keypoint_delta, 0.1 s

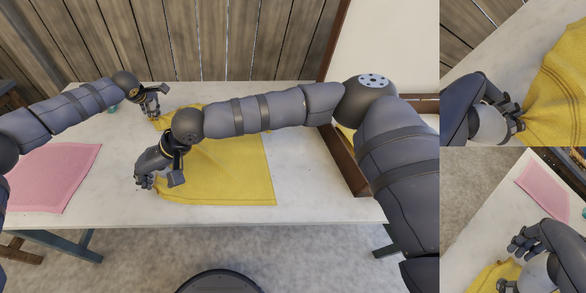R -162 436 249, 0 100 0, -100 0 -2, 40, tips 15 20 125, 21 74 125, 4 74 126, -13 76 122, -28 77 109. L -252 465 574, 0 100 0, 2 0 -100, 0, tips 17 -37 125, 22 -51 126, 6 -50 127, -12 -47 122, -27 -49 109. Base. Head 0 49. Camera 491, 0 75 66, 100 0 0

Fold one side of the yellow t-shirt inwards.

R489509506495500500504500500t500500500i500500500m500500500r500500500l500500500 L500500500t504456474i496526487m500514493r500500500l500500500 B500500500
